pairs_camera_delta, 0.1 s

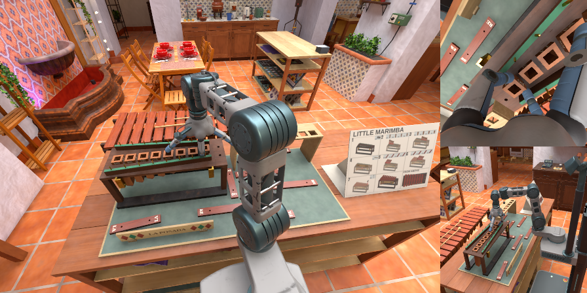R -72 13 714, 0 73 68, -14 -68 72, 33, tips 0 -12 157, 126 0 136, 0 41 157, -126 0 136. Base. Head -8 43. Camera 723, 0 -73 -68

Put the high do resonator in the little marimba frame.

position x=+0 y=+0 z=+0 grip=+22 thumb thumb_x=+0 thumb_y=-11 thumb_z=-1 index index_x=+0 index_y=+0 index_z=+0 middle middle_x=+0 middle_y=+12 middle_z=+0 | base forward=+0 left=+0 turn_left=+0.0
